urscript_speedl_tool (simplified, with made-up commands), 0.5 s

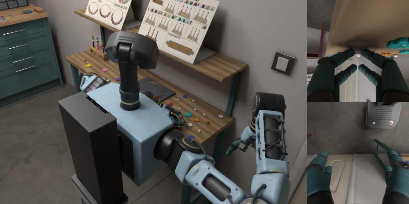R 310 635 567, 0 100 0, -67 0 74, 112, tips 19 -66 131, 19 66 131, -19 66 131, -19 -66 131. L 146 879 1029, 80 55 -26, 31 0 95, 10, tips 18 13 130, 19 -13 130, -19 -9 129, -19 9 129. Base. Camera 1706, 0 58 81, 100 -1 0

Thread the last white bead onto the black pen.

right: speedl(in_tool([0.000, 0.000, 0.000, 0.00, 0.00, 0.00]), a=5)
right: rq_move(0)
right: set_thumb([0.000, 0.000, 0.000])
right: set_index([0.000, 0.000, 0.000])
right: set_middle([0.000, 0.000, 0.000])
right: set_ring([0.000, 0.000, 0.000])
left: speedl(in_tool([-0.043, 0.051, -0.075, -0.11, -0.03, -0.06]), a=5)
left: rq_move(255)
left: set_thumb([0.000, 0.000, 0.000])
left: set_index([0.000, 0.000, 0.000])
left: set_middle([0.000, 0.000, 0.000])
left: set_ring([0.000, 0.000, 0.000])
set_base([0.000, 0.000, 0.000])
